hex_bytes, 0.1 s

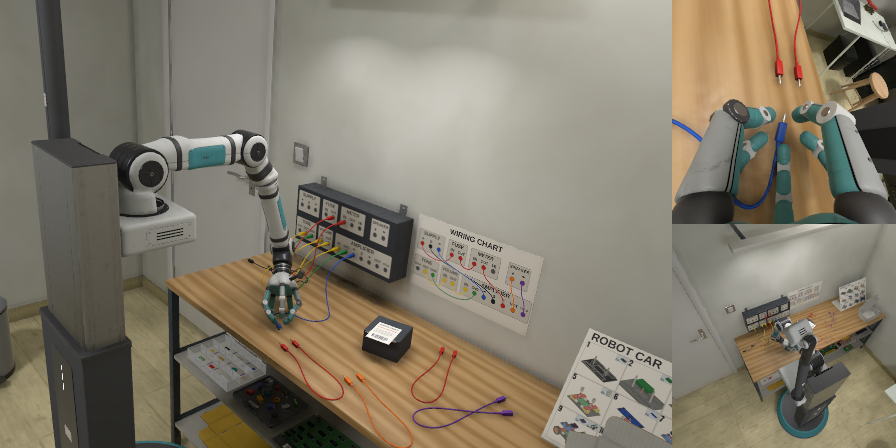R -101 892 1545, 8 64 -76, -97 24 10, 42, tips 0 -29 146, 28 -9 146, 17 23 147, -18 23 147, -28 -9 147. Base. Camera 1688, 3 34 94, 100 -9 0

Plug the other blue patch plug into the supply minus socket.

7E880B81E7FB80E804BA9800800800800800800800800800800800800800800800800800800
